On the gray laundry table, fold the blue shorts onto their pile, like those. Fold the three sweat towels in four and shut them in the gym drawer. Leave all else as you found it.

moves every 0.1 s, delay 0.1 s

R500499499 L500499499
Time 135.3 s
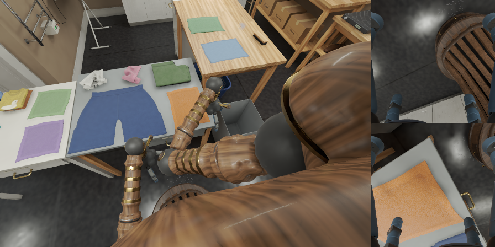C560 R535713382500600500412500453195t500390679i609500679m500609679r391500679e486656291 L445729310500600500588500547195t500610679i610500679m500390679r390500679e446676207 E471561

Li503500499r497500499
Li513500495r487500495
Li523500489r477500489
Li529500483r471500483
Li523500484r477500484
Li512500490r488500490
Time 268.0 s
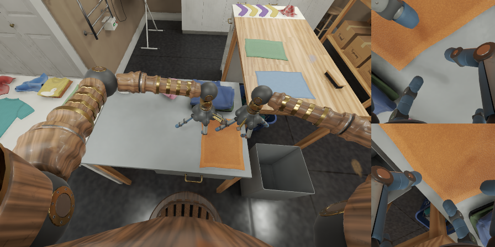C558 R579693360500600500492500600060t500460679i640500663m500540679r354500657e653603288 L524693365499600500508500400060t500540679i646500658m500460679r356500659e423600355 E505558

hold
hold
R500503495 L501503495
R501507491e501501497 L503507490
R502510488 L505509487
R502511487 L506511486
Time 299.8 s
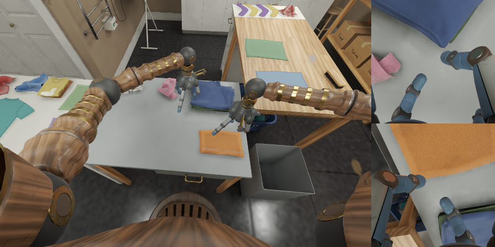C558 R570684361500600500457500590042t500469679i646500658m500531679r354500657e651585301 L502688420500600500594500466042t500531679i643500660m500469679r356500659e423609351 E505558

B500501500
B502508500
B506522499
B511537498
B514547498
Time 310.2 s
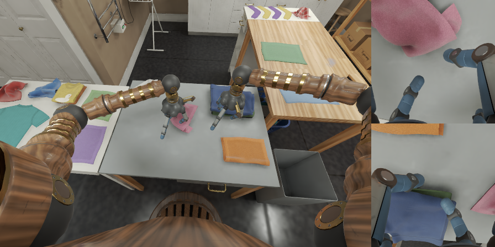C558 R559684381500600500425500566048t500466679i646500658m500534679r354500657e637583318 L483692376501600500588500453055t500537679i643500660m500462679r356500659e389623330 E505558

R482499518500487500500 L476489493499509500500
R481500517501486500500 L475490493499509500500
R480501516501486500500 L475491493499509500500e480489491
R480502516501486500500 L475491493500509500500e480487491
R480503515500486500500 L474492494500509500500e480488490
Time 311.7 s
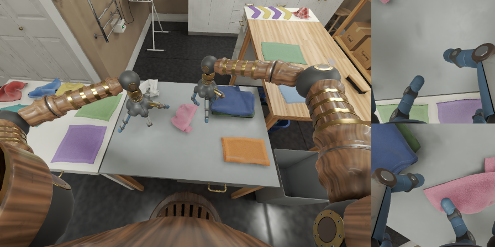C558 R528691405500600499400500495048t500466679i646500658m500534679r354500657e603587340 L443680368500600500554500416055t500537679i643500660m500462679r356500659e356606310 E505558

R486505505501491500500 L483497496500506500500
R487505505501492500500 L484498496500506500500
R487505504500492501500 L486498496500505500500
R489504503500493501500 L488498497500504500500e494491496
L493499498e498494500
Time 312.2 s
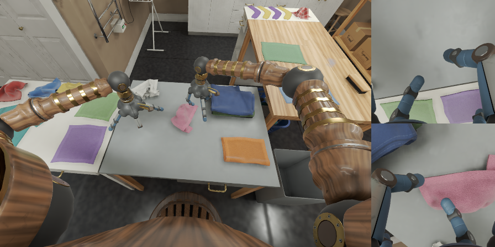C558 R520694409500600499403500476048t500466679i646500658m500534679r354500657e593590343 L433680366501600500543500410055t500537679i643500660m500462679r356500659e350601303 E505558

R499499499501499500500 L499499499500501501500
R501499499
hold
hold
hold
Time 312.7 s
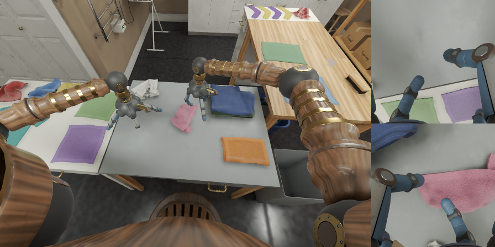C558 R519695410500600500403500474048t500466679i646500658m500534679r354500657e593590343 L432680366500600500542500409055t500537679i643500660m500462679r356500659e349601303 E505558

L501499499
L502499499
hold
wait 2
R499502501500499500500t500505500m500495500 L501499499
R497506504500498500500e485503504
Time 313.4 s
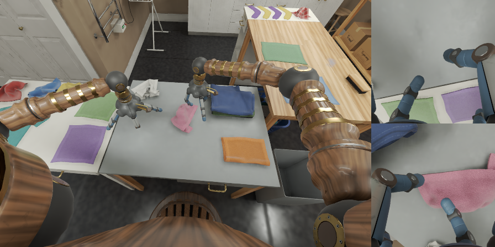C558 R518695410500600500403500474048t500466679i646500658m500534679r354500657e592590343 L432680366500600500542500409055t500537679i643500660m500462679r356500659e349601303 E505558

R495510507500497500500m500495500
R495512508500496500500t500507497i498500502m500490496r502500501
R494514507500496500500t500501500i501500500m500499500r501500500
R495515507501495500500r499500499
R495516506501495500500
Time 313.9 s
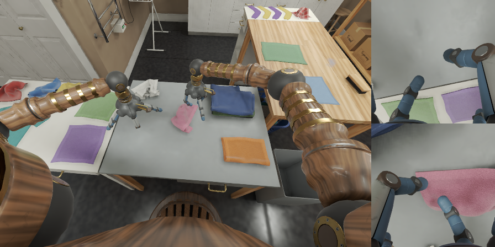C558 R515702414500600499405500468033t500474678i646500657m500526677r356500658e585594344 L432680366500600500542500409055t500537679i643500660m500462679r356500659e350601303 E505558

R496517504501496500500
R497517502501496501500
R499515501501496501500
R500513499500497500500
R500510499500497500500e487505500
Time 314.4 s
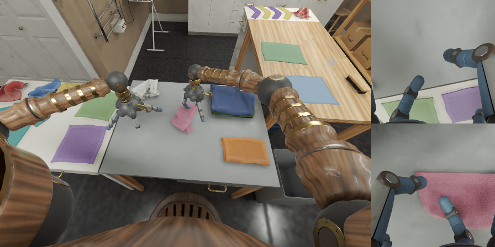C558 R513711416500600500408500460036t500472679i646500658m500528679r353500657e578600343 L432680366500600500542500409055t500537679i643500660m500462679r356500659e350601303 E505558

R500506499501498500500
hold
hold
hold
hold
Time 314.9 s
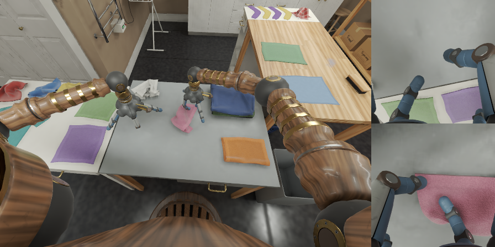C558 R513714417500600500409500458036t500472679i645500658m500528679r354500657e576601343 L432680366500600500542500409055t500537679i643500660m500462679r356500659e350601303 E505558

hold
R501500499
R501501499
R501502498
R501503498
R501503499
hold
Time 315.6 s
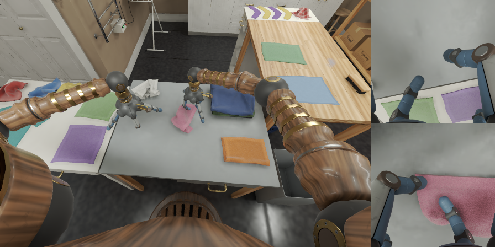C558 R513715417500600500409500458036t500472679i645500658m500528678r354500657e576602343 L432680366500600500542500409055t500537679i643500660m500462679r356500659e350601303 E505558

Rt500499501
R500502498t500502501m499498501
Rt500504501m499496501
Rt500505500
Rt500505500m500495500
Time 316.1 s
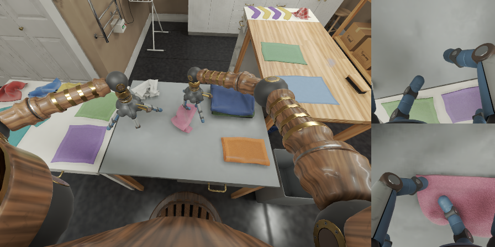C558 R513714417500600500409500458030t500476679i646500658m500525679r354500657e575602344 L432680366500600500542500409055t500537679i643500660m500462679r356500659e350601303 E505558

Rt500505500m500495500
Rt500505500m500495500
Rt500505500m500496500
Rt500505500m500496500
R501502498t500504500m500496500
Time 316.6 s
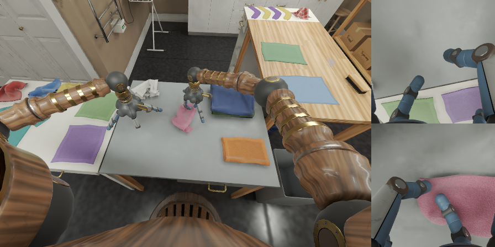C558 R513715417500600500409500458013t500485679i645500658m500518678r354500657e575602344 L432680366500600500542500409055t500537679i643500660m500462679r356500659e350601303 E505558

Rt500504500m500496500
Rt500504500m500496500
Rt500504501m500496501
Rt500504501m500496501
Rt500504500m500496500
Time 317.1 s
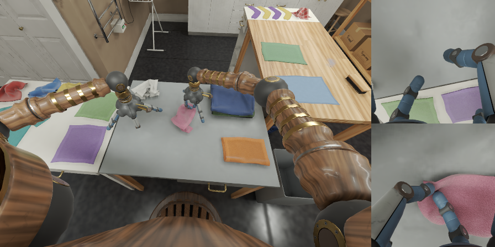C558 R513714417500600500409500458001t500491679i645500658m500512679r354500657e576602344 L432680366500600500542500409055t500537679i643500660m500462679r356500659e350601303 E505558

Rt500506501m500495500
Rt500506501m500494501
Rt500503501m500494502
Rt500500498m500492500
Rt500518491i499500501m500479487r504500503
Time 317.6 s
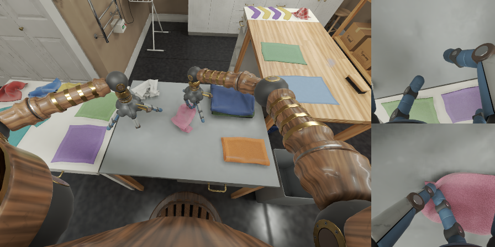C558 R513714417500600500409500458000t500492683i645500658m500507682r354500657e576601344 L432680366500600500542500409055t500537679i643500660m500462679r356500659e350601304 E505558

R501504498t500532481i495500504m500463471r507500506
R501503498t500542472i491500507m500452455r508500506
Rt500540472i492500507r508500506
Ri492500506m500450456r508500506
R501502497i492500506r508500505
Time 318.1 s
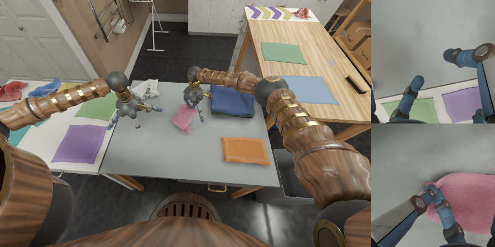C558 R513714417500600500409500458000t500496681i636500666m500508682r364500665e576601344 L432680366500600500542500409055t500537679i643500660m500462679r356500659e350601303 E505558

Ri492500505r508500505
Ri492500505r508500505
Ri493500504r508500505
Ri493500504r508500505
Rr509500504
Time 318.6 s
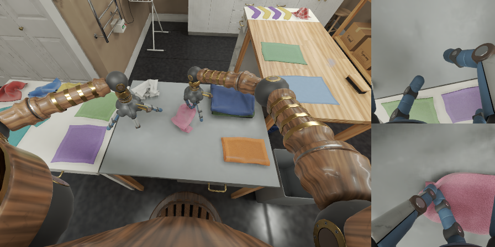C558 R513714417500600500409500458000t500496681i624500673m500508682r377500673e576601344 L432680366500600500542500409055t500537679i643500660m500462679r356500659e350601303 E505558

Ri495500502r508500504
hold
Ri497500501
Ri496500502
hold
hold
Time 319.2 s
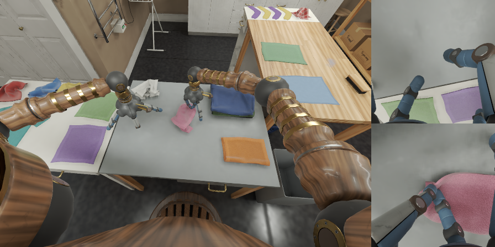C558 R513714417500600500409500458000t500496681i616500677m500508682r384500677e576601344 L432680366500600500542500409055t500537679i643500660m500462679r356500659e350601303 E505558

Ri499500500
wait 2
R500494497
R500489496
R500484496
R499480495
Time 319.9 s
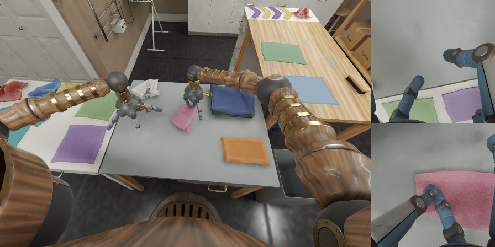C558 R513711416500600500409500458000t500496681i615500677m500508682r384500677e577600343 L432680366500600500542500409055t500537679i643500660m500462679r356500659e350601303 E505558

R499477495
R500477495e504488503
R501476495499500500500t500499498i512500494m500498497r488500494e504485503
R500476495t500498498i520500489r480500489
R500477495i522500487m500498497r478500487
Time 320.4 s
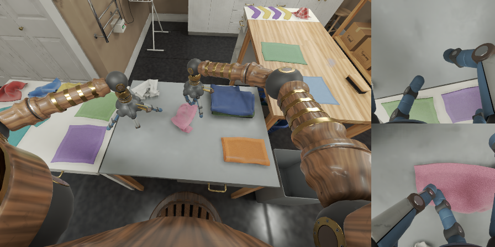C558 R512699414500600500409500458000t500494681i622500674m500509682r378500674e583593345 L432680366500600500542500409055t500537679i643500660m500462679r356500659e350601303 E505558

R500479495t500500498i516500489r484500489
R501482496t500507495i503500498m500489493r497500498
R500486497t500510494i492500506m500485491r507500505
R500492497t500507496i492500506m500489494r511500508
Rt500503498i492500505m500495497r506500504
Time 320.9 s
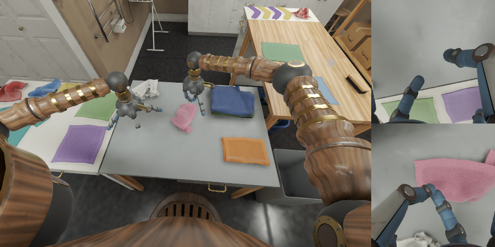C558 R512689412500600500409500458000t500493679i633500668m500507679r370500670e587588345 L432680366500600500542500409055t500537679i643500660m500462679r356500659e350601303 E505558

R501499499i495500503r498500498
Rr492500495
Ri499500500m500495497r490500493
Rt500503498i501500499
R501499498i502500498r494500495
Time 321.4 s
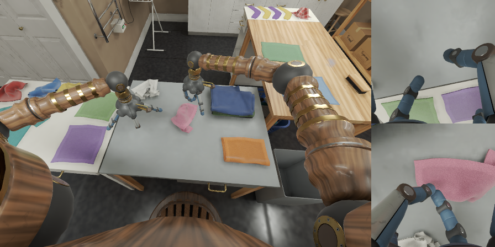C558 R512689412500600499409500458000t500492679i628500671m500508679r368500669e586588345 L432680366500600500542500409055t500537679i643500660m500462679r356500659e350601303 E505558

R502499498i503500498m500496497
Rt500503498
Rr495500496
hold
Rt500502498i501500500
R501500499500499500500t500499499i502500499m500499499r494500495
R501503498500496500500t500485501i507500495m500514501r492500494
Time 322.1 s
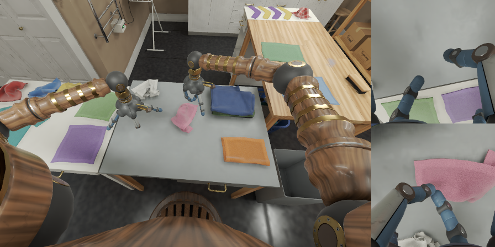C558 R512689412500600499409500458000t500491678i632500668m500508678r368500669e587588345 L432680366500600500542500409055t500537679i643500660m500462679r356500659e350601303 E505558

R501506497500494500500t500475502i512500491m500531502
R501507497500493500500t500471501i513500490m500533501
R502507497500492500500t500479499i508500493r495500496
R502508497501492500500m500511499r495500495e495503501
R502509498501491500500t500497500m500503500r495500495
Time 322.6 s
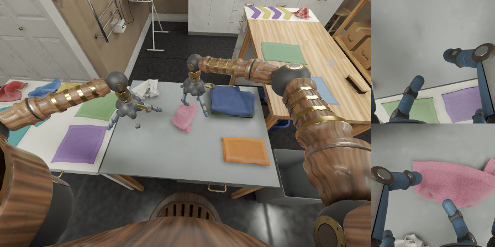C558 R513693411500600499415500447061t500459679i645500658m500540679r359500662e586590345 L432680366500600500542500409055t500537679i643500660m500462679r356500659e350601303 E505558

R502510498500490500500r495500496
R502511497500490500500t500501500r497500497
R501511497501489500500r497500497
R501511497501489501500r495500496
R501512497500489501500m500499500r497500497
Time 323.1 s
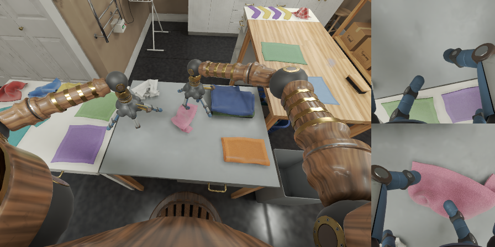C558 R513700411500600500429500430063t500459679i646500657m500542679r360500663e586593344 L432680366500600500542500409055t500537679i643500660m500462679r356500659e350601303 E505558

R502512498500489500500
R501511498500489500500r495500496
R501511498500489500500e492505500
R501511498501490500500
R501510498501492500500r495500496
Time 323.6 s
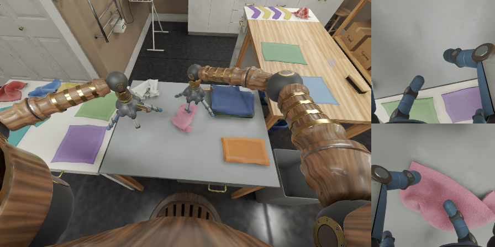C558 R513706410500600500444500417063t500459679i646500657m500541679r357500661e584596344 L432680366500600500542500409055t500537679i643500660m500462679r356500659e350601303 E505558

R501509498500495500500
R501508499500497500500r498500498
R501508499
R501508498
R501506498
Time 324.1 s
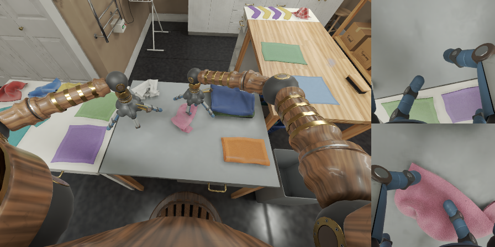C558 R513712410500600500450500413063t500459679i646500657m500541679r354500657e582599343 L432680366500600500542500409055t500537679i643500660m500462679r356500659e350601303 E505558

R501504499
hold
hold
hold
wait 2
R501501499
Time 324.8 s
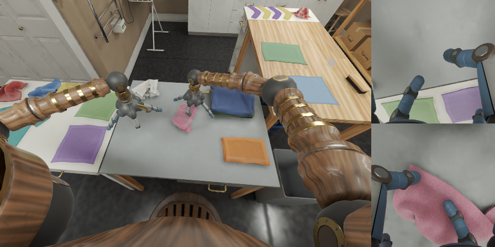C558 R513714410500600500450500413063t500459679i646500657m500541679r354500657e582600343 L432680366500600500542500409055t500537679i643500660m500462679r356500659e350601303 E505558

R500502499
R500503499
R501503498
R501504498
Rt500501501
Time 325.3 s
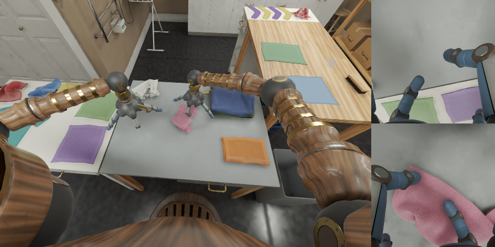C558 R513715410500600500450500413062t500459679i646500657m500541679r354500657e581601343 L432680366500600500542500409055t500537679i643500660m500462679r356500659e350601303 E505558

hold
Rt500502500m500498500
Rt500505500m500495500
Rt500505500
R501503498t500505500m500496500
Rt500505500m500496500
R501502498t500505500m500496500
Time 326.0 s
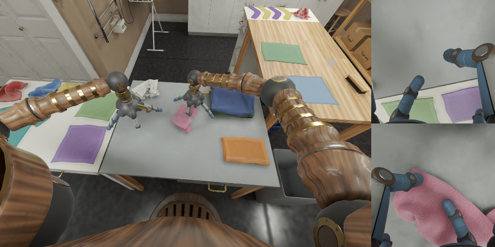C558 R513715411500600500450500413051t500465679i646500657m500536678r354500657e581601343 L432680366500600500542500409055t500537679i643500660m500462679r356500659e350601303 E505558

Rt500504500
Rt500504500m500496500
R500503497t500504500
Rt500504501m500497501
Rt500504501m500497501
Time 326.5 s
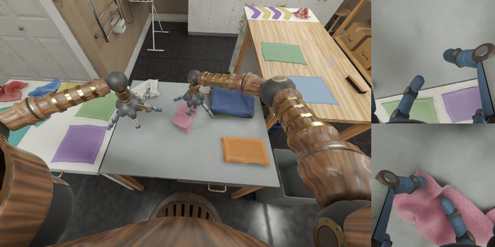C558 R513715411500600500450500413040t500472678i646500657m500532678r354500657e581601343 L432680366500600500542500409055t500537679i643500660m500462679r356500659e350601303 E505558

R501502498t500504501m500496501
R501503498t500505500m500495500
Rt500506500m500495500
Rt500505500m500495500
Rt500505500m500496500
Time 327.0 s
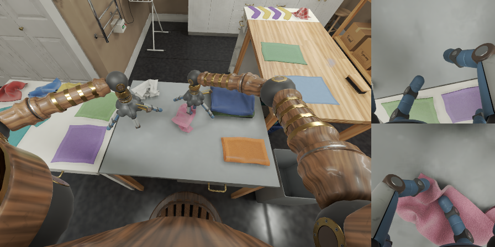C558 R513715411500600500450500413027t500479679i646500657m500526679r354500657e581601343 L432680366500600500542500409055t500537679i643500660m500462679r356500659e350601303 E505558

Rt500505500m500496500
Rt500505500m500496500
R501502498t500504500m500496500
Rt500504500m500496500
Rt500504501m500496501
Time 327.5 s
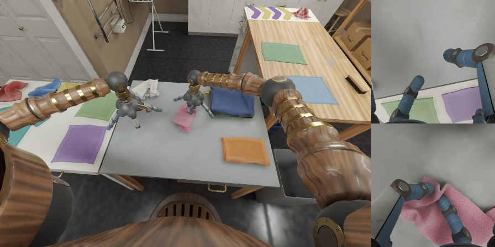C558 R513715411500600500450500413012t500488678i646500657m500520678r354500657e581601343 L432680366500600500542500409055t500537679i643500660m500462679r356500659e350601303 E505558

R500503497t500504501m500496501
Rt500504500m500496500
R501503498t500506497i500500501m499492496r501500501
Rt500519488i497500503m499474484r505500505
Rt500529478i492500506m500460469r507500506
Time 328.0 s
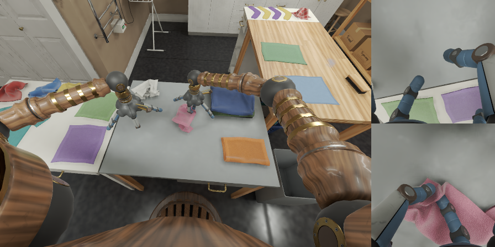C558 R513714411500600500450500413004t500492680i646500657m500516679r354500657e581601343 L432680366500600500542500409055t500537679i643500660m500462679r356500659e350601304 E505558

Rt500532475i492500506m500455463r508500507
Ri492500506r509500507
Ri492500506r507500505
Ri492500505r506500504
R501503498i492500505r505500503
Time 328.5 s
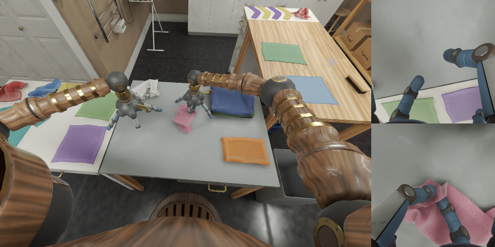C558 R513715411500600500450500413002t500494678i634500667m500516679r368500669e581601343 L432680366500600500542500409055t500537679i643500660m500462679r356500659e350601303 E505558

Ri492500505r505500503
Ri492500504r506500503
Ri492500504r506500503
Ri493500504r506500503
R501504498r506500503
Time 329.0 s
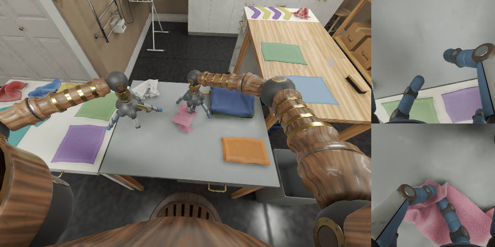C558 R513715411500600500450500413002t500494678i621500674m500516679r376500673e581601343 L432680366500600500542500409055t500537679i643500660m500462679r356500659e350601303 E505558

Ri495500503r506500503
R501503498
Rr504500501
hold
hold
hold
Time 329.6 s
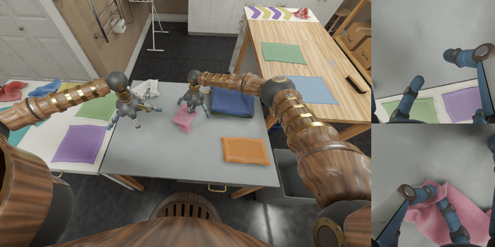C558 R513715411500600500450500413002t500494678i616500677m500516679r385500677e581601343 L432680366500600500542500409055t500537679i643500660m500462679r356500659e350601303 E505558

R500495497
R499489495
R498485494
R498481494
R499478495
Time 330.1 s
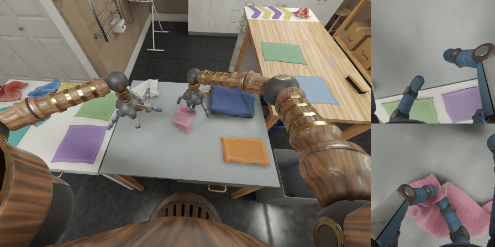C558 R512710409500600500450500413002t500494678i616500677m500516679r385500677e583599343 L432680366500600500542500409055t500537679i643500660m500462679r356500659e350601303 E505558

R499477495e503488503
R499476494e504486503
R499476494500501500500e503488503
R499474494500502500500e504488502
R500473494500504500500e505487502
